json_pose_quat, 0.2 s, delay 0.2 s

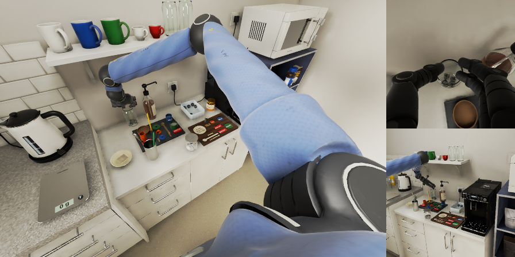R 1038 -156 178, 68 -18 -71, -26 -97 0, 25, tips 0 -24 176, 15 25 178, -15 22 177. Base. Head -34 44. Camera 127 -51 743, 59 -41 -69, -57 -82 0
{"arm": {"position": [1.038, -0.156, 0.178], "rotation": [0.051, 0.917, -0.119, 0.377], "gripper": 0.025, "thumb": [0.000, -0.024, 0.176], "index": [0.015, 0.025, 0.178], "middle": [-0.015, 0.022, 0.177]}, "base": [0.000, 0.000, 0.000], "head": [-0.601, 0.760]}

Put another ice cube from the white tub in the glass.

{"arm": {"position": [1.037, -0.156, 0.183], "rotation": [0.050, 0.917, -0.122, 0.377], "gripper": 0.027, "thumb": [0.000, -0.025, 0.177], "middle": [-0.015, 0.023, 0.177]}, "head": [-0.600, 0.759]}
